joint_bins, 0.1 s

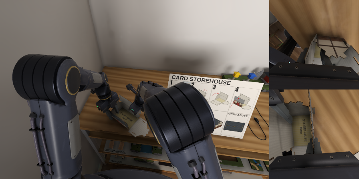R joints -65 52 -48 101 41 40 120, 456 49 61, 18 23 -96, 85 -53 3, 2. L joints -33 35 -42 104 19 60 44, 418 163 62, -17 -24 -96, 85 -53 -1, 40. Torso joints 519. Base. Camera 53 9 654, 69 7 -72, 11 -99 0

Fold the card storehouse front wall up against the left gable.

128 128 128 128 128 128 128 0 128 128 128 128 128 128 128 33 128 128 128 128
